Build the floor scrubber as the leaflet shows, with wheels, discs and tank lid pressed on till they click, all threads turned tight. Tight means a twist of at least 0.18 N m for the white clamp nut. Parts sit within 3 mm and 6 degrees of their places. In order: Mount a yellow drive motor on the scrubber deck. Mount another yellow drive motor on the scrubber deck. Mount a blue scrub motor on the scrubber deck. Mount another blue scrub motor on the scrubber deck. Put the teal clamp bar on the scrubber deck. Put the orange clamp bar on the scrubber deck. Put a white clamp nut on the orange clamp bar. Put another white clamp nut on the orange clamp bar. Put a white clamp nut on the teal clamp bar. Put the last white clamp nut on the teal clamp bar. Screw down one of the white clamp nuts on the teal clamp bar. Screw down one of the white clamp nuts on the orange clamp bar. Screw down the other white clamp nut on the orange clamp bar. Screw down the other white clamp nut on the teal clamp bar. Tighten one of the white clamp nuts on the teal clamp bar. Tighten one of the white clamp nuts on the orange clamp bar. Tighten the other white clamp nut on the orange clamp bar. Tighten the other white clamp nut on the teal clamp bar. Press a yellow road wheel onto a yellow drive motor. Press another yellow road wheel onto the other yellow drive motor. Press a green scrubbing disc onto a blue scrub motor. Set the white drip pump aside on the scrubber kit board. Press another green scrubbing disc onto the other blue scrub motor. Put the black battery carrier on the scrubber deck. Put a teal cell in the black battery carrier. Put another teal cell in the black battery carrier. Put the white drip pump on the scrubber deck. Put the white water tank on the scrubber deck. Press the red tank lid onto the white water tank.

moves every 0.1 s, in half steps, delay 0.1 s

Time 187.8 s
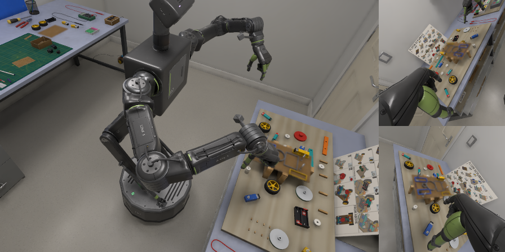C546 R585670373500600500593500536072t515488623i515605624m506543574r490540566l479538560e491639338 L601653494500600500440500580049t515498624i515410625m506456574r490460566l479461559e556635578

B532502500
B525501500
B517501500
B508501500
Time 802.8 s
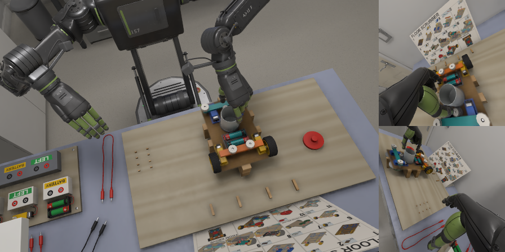C563 R412659345500600500576500435096t515488623i521606624m504606625r487607622l472604602e340658386 L514674354498600500451499587049t515497625i515409625m507457574r490459564l478461559e549621437

Lt500514498i501487498
Lr500500501l501500501
Li500497499
hold
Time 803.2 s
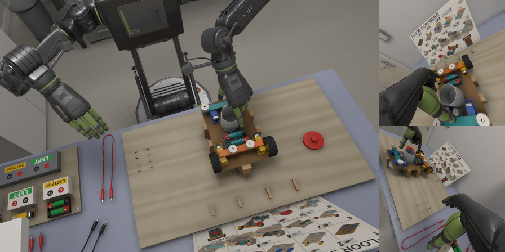C563 R412659345500600500576500435096t515488623i521606624m504606625r487607622l472604602e340658386 L514674354498600500451499587070t515511623i516395624m507457574r490460566l479461560e549621437

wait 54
L519478499t500486502i500514502
L545464495t500483500i500518498
L577494492t500485496i500515495e519510521
L601538490t500489490i501514484
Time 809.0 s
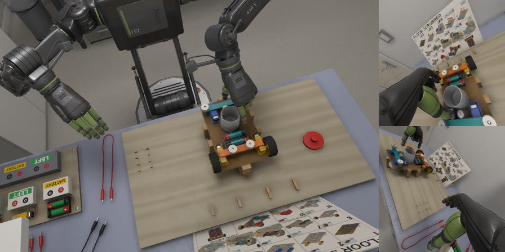C563 R412659345500600500576500435096t515488623i521606624m504606625r487607622l472604602e340658386 L519670353498600500451499587053t515501624i515408625m507457574r490460566l479461560e550621439

L614560488499500498500t501489484i501510485
L614564485t500495491i500503493
L613564487t500495492i500501497e521542509
L611562488t499498499i500502500m500500499l500500499e516538506
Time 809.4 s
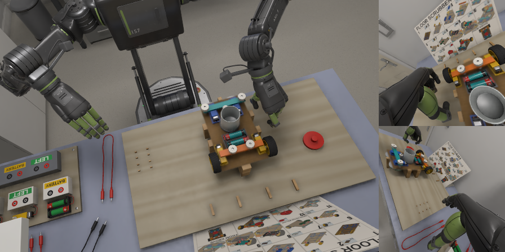C563 R412659345500600500576500435096t515488623i521606624m504606625r487607622l472604602e340658386 L542681349499600500451499587032t516486610i516422609m507457574r490460566l479461560e557629443

L608560487499500498500t500497497i500502498m500499500l500501500e512542496
L608560487t499498500i500502499m500500499l500500499e508542490
L608562487499498498500t500501500i500500499m500500501l500500501e502542482
L606560487t500500499i500499500l501500500
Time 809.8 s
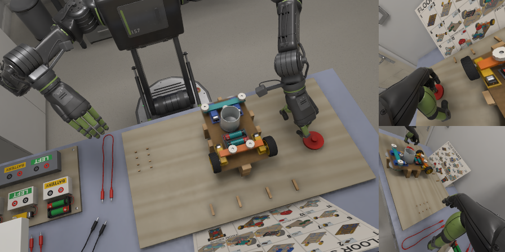C563 R412659345500600500576500435096t515488623i521606624m504606625r487607622l472604602e340658386 L566695346499600500451499587028t516483607i516424608m507456574r490460566l479461560e560638443

L582556488499500498500l501500500
L556548492
L525524497
L506506501
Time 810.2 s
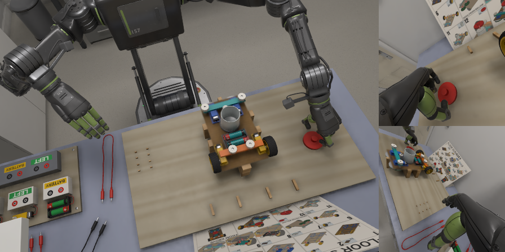C563 R412659345500600500576500435096t515488623i521606624m504606625r487607622l472604602e340658386 L585708343500600501451499587028t516483607i516423608m507457575r490460566l479461560e559647438

hold
hold
L497496500
hold
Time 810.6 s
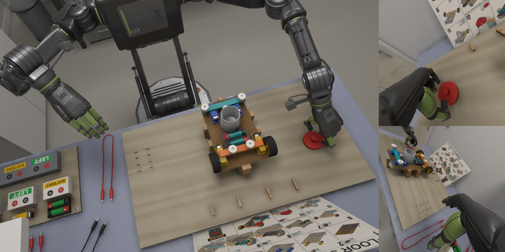C563 R412659345500600500576500435096t515488623i521606624m504606625r487607622l472604602e340658386 L586709343500600500451500587028t516483607i516423608m507457575r490460566l479461560e558648438

L498502501t501495500i501505500
L500510503
L500514503i501505500
L498514501t500498500i500505500
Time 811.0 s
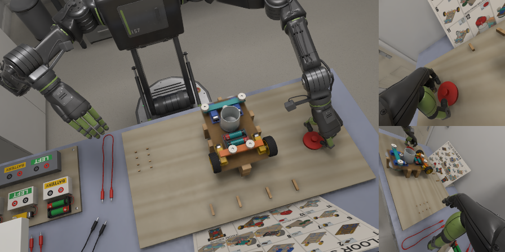C563 R412659345500600500576500435096t515488623i521606624m504606625r487607622l472604602e340658386 L586710343500600500451500587023t517480607i517427608m507457575r490460566l479461560e558649438

L498514501i500505500
L498514501t500499500i500505500
L500510503t501497500i501505500
Lt501496500i501505500
